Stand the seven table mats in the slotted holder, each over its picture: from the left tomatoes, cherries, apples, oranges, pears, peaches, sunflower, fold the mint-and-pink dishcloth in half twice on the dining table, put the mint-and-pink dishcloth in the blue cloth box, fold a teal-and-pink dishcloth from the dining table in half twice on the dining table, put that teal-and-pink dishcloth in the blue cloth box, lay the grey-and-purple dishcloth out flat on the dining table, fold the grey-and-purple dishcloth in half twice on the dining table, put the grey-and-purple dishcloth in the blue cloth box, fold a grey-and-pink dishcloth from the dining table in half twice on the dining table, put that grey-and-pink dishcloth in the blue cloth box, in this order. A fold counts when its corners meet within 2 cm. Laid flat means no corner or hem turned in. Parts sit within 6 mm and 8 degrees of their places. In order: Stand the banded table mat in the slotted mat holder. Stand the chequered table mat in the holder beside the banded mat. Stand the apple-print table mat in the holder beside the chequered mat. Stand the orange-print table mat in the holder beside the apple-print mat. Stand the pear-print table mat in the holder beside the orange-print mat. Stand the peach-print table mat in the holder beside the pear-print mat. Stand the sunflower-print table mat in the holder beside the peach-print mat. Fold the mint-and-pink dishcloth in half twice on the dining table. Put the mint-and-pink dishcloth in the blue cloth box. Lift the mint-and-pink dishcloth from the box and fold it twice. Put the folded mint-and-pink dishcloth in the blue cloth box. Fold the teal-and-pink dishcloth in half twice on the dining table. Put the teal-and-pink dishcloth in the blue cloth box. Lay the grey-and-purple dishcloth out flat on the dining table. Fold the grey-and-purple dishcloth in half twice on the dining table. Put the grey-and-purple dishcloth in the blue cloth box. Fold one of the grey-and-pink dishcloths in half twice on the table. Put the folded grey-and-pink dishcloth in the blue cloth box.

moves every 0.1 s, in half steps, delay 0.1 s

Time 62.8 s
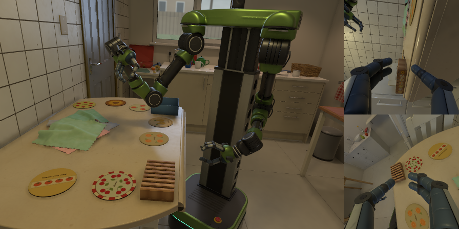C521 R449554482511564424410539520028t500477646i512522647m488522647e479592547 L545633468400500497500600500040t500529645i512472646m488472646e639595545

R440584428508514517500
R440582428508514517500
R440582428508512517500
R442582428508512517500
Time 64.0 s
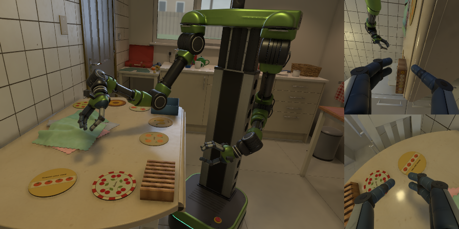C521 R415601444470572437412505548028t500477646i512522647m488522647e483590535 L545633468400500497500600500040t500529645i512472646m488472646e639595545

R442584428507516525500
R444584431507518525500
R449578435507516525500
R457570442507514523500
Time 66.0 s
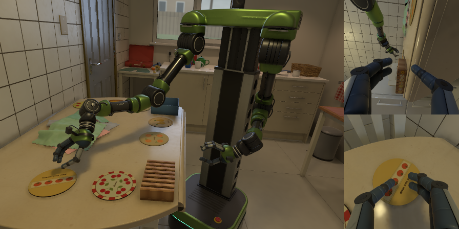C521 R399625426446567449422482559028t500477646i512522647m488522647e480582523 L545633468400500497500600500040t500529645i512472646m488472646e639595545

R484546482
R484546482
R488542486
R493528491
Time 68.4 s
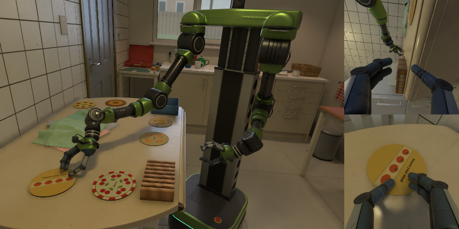C521 R404636433446567450422482560029t500476646i512522647m488522647e486590530 L545633468400500497500600500040t500529645i512472646m488472646e639595545

R538500555
R531500544t500501500
R522498531
hold
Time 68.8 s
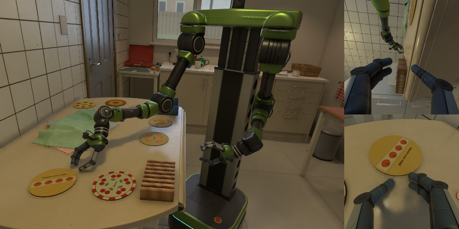C521 R410637442445567450422482561029t500476646i512522647m488522647e493596537 L545633468400500497500600500040t500529645i512472646m488472646e639595545

R505500507
hold
hold
hold
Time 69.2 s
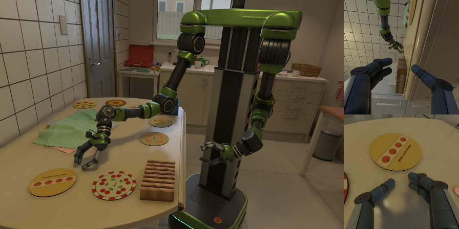C521 R411637443445567450422482561028t500477646i512522647m488522647e494597538 L545633468400500497500600500040t500529645i512472646m488472646e639595545

R502488502t500497500i500504500m500504500
R502476502t500488500i500512500m500512500
R500456502500504498500t500480500i500520500m500520500
R500444500502508496500t500475500i500525500m500525500
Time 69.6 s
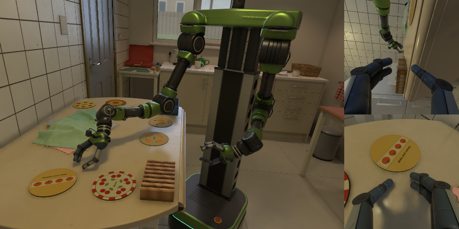C521 R411634443445568450423482561048t500466646i512532647m488532647e494597538 L545633468400500497500600500040t500529645i512472646m488472646e639595545

R496446500503516490500t500473500i500527500m500527500
R494460499506524485500t500473499i500528499m500528499
R490476501506530481500t500478500i500521500m500521500
R488484501507532479500i500514500m500514500
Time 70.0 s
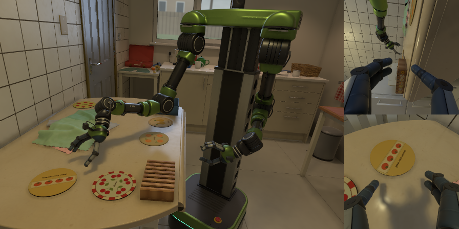C521 R410626443445573459429486569114t500434646i512565647m488565647e492595535 L545633468400500497500600500040t500529645i512472646m488472646e639595545

R488490503507532479500t500491499i500509499m500509499
R490494503507532479500
R490496501507532479500
R490498501507532479500m500502500
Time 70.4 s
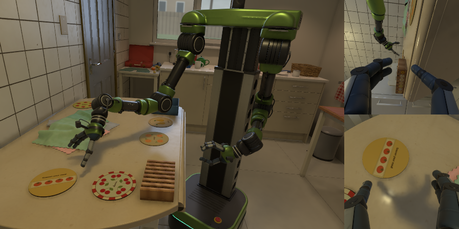C521 R408626444449581472443492581126t500425645i512573646m488573646e489592531 L545633468400500497500600500040t500529645i512472646m488472646e639595545

R490496501507532479500i500501500
R490498501507532479500
R490496501507532479500
R490498501507532479500
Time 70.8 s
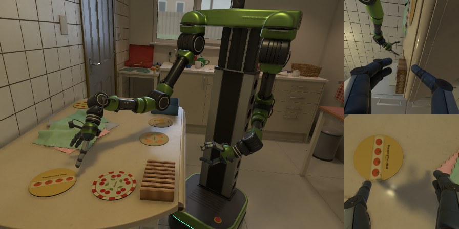C521 R406626444457589486460495592126t500425645i512574646m488574647e486588527 L545633468400500497500600500040t500529645i512472646m488472646e639595545

R488498503507532479500
R488498503507532479500
R488498503507532479500
R490498503507532479500
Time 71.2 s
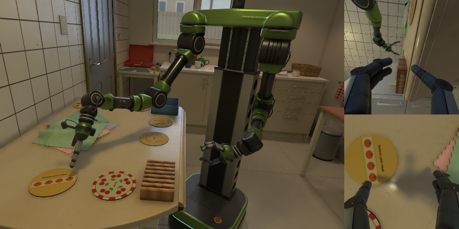C521 R404626445466594496476495597126t500425645i512574646m488574647e481583523 L545633468400500497500600500040t500529645i512472646m488472646e639595545

R488496503507532479500
R488498503507532479500
R488498503507532479500
R490498503506532481500
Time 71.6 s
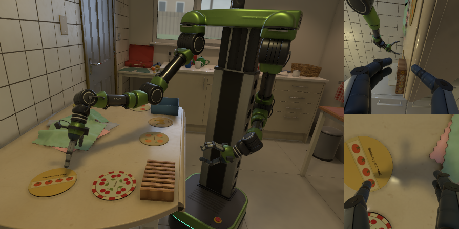C521 R401626445481598506496493600126t500425645i512574646m488574647e476576518 L545633468400500497500600500040t500529645i512472646m488472646e639595545

R490496503506530481500
R492496501506526485500
R494496501503518488500
R496498502503512492500
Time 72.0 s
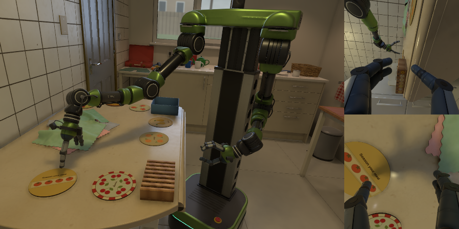C521 R400626445490599511509490599126t500425645i512574646m488574647e471568515 L545633468400500497500600500040t500529645i512472646m488472646e639595545

hold
hold
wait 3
Rt500495498i500505498m500504498
Rt500486493i500514493m500514493
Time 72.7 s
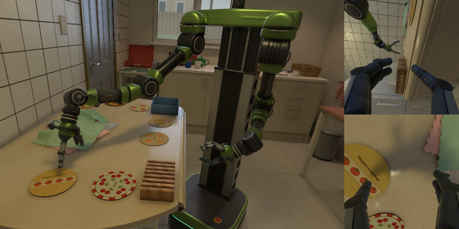C521 R400626445492599512512489599126t500425645i512574646m488574647e470566514 L545633468400500497500600500040t500529645i512472646m488472646e639595545

Rt500478486i500523486m500523486
Rt500477484i500523484m500523484
Ri500516488m500516488
Rt500492493
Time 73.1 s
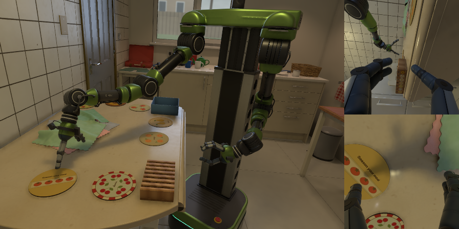C521 R400626445492599512512489599126t500401631i512597633m488597633e470566514 L545633468400500497500600500040t500529645i512472646m488472646e639595545

hold
hold
R502510502
R502524502
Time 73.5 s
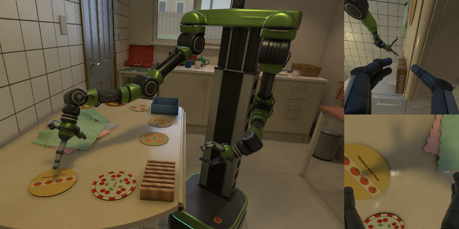C521 R400626445492599512512489599126t500397627i512601629m488602629e470566514 L545633468400500497500600500040t500529645i512472646m488472646e639595545

R502542504498502500500
R502552504
R503552504
R503544504
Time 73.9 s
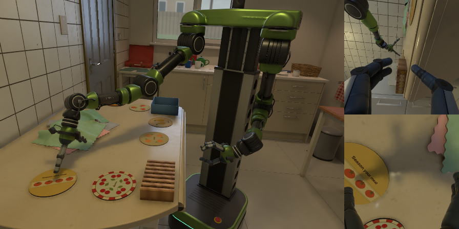C521 R400634446493599511512490599126t500397627i512601629m488602629e470566514 L545633468400500497500600500040t500529645i512472646m488472646e639595545

R502530502
R502518502
R502510500
R502506500
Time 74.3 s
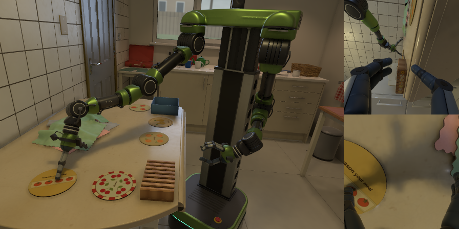C521 R400639446493599511512490599126t500397627i512601629m488602629e469565514 L545633468400500497500600500040t500529645i512472646m488472646e639595545

hold
hold
hold
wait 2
R505500507
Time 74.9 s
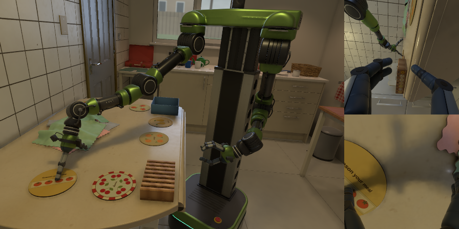C521 R400640446493599511512490599126t500397626i512601629m488602629e469565514 L545633468400500497500600500040t500529645i512472646m488472646e639595545

R511500511t500501501
R516500520
R519498524
R521498529
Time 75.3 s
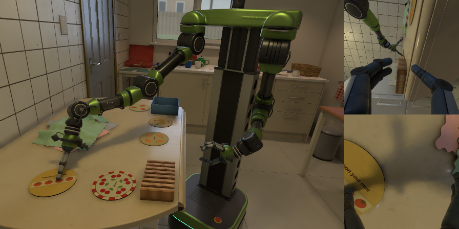C521 R401640448492599511512490599126t500396626i512601629m488602629e472571517 L545633468400500497500600500040t500529645i512472646m488472646e639595545

R523498529t500502501
R523500529t500502501
R523500529t500502501
R521500527502500498500
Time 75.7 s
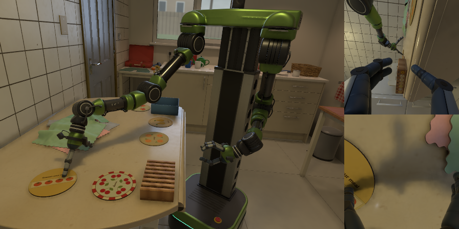C521 R405640453492599510512491599126t500399629i512601629m488602629e476578521 L545633468400500497500600500040t500529645i512472646m488472646e639595545

R518500520t500498499
R510500513t500497498
Rt500498498
hold
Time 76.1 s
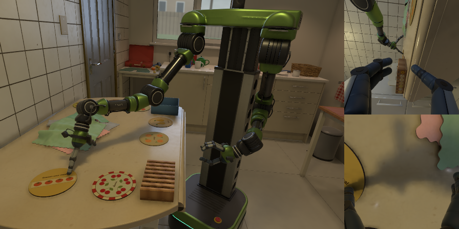C521 R407640455493599511513490599126t500396626i512601629m488602629e478581524 L545633468400500497500600500040t500529645i512472646m488472646e639595545

hold
R502502500
R502506500
R502508502t500498498
R502508502
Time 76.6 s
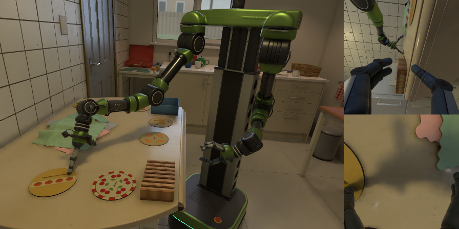C521 R407640455493599510512491599126t500398628i512601629m488602629e478581524 L545633468400500497500600500040t500529645i512472646m488472646e639595545

R502508502
Rt500498498
hold
Rt500498498
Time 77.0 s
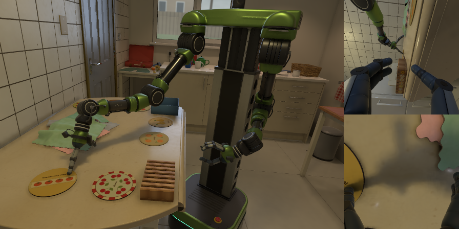C521 R407641455493599509512492599126t500397627i512601629m488602629e478581524 L545633468400500497500600500040t500529645i512472646m488472646e639595545

hold
Rt500498498
R506504503
R507504507
R509504509
R511504511
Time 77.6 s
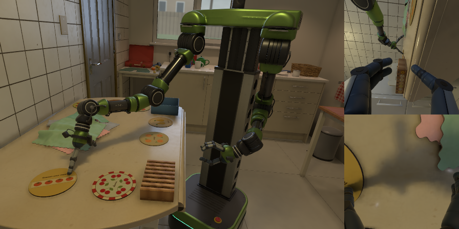C521 R407641456493599509513492599126t500397626i512601629m488602629e479582524 L545633468400500497500600500040t500529645i512472646m488472646e639595545

R513504512
R512504514
hold
hold
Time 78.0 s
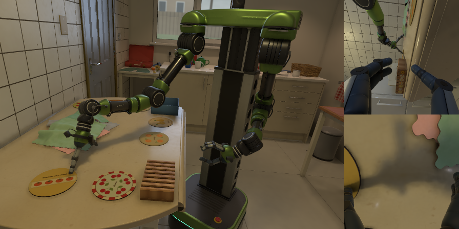C521 R408641457493599510513491599126t500396626i512601629m488602629e480584526 L545633468400500497500600500040t500529645i512472646m488472646e639595545

hold
Rt500501500
hold
hold
R503504504t500499499 L500496500496502500500
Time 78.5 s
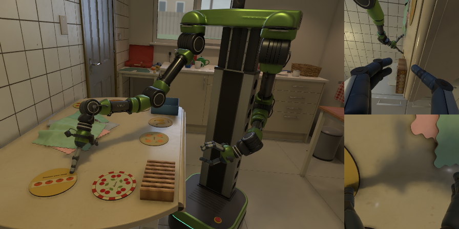C521 R408640457493599509513492599126t500398628i512601629m488602629e480584526 L545633468400500497500600500040t500529645i512472646m488472646e639595545

R503502504t500498498 L500494498492504499500
R503496504 L497490496486508498500
R503490504 L495488491478512497500
R502482502t500498498 L492488487472518495500
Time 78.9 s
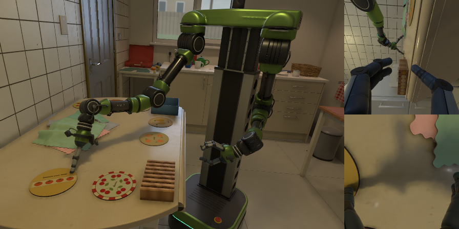C521 R409640458493599510513491599126t500398627i512601629m488602629e480584526 L544632467400501501501600493040t500529645i512472646m488472646e638596544

R502476500 L492486485466520494500
R502472500t500498498 L492486481465520492500
R502472500t500499499 L494486479465520492500
R502472500 L497486477465520492500
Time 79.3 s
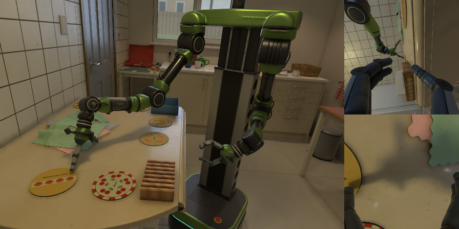C521 R409636458493599511512490599126t500398628i512601629m488602629e480584525 L543630465401507512503596473040t500529645i512472646m488472646e636599540

R502472500 L499488476465520492500
R504472498 L501490472463520489500
R506472499500498500500 L504490470463520487500
R508472497 L506490468463518487500
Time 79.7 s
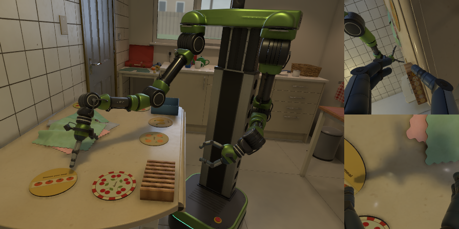C521 R409632458493599511512490599126t500398628i512601629m488602629e480584525 L543628460404516522504588453040t500529645i512472646m488472646e632601535

R508474497498496500500 L508490467463518487500
R509476495 L512492465463516487500
R509476495498496498500 L515492462463516485500
R511476495498496498500 L519492458464516483500
